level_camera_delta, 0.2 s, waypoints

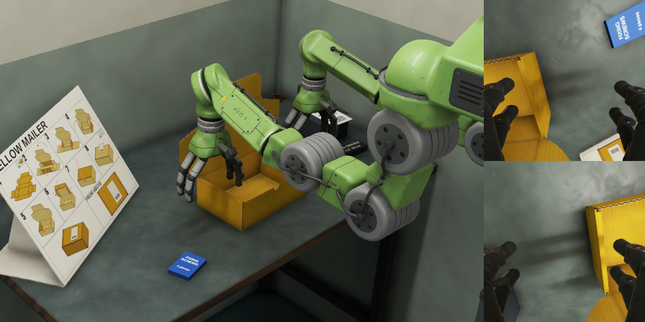R 202 950 1752, 0 100 1, -82 1 -57, 112, tips 19 -63 147, 18 64 147, -18 65 147, -18 -65 147. L -41 949 1517, 0 100 0, -83 0 -56, 115, tips 18 65 147, 18 -66 147, -18 -66 147, -18 66 147. Base. Camera 1876, 2 50 86, 100 -3 0

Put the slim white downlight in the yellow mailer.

R562507511502535500493t500505501i500493501m500492501r500508501 L498507454500536500483t500492500i500511500m500510499r500490499 B500500500
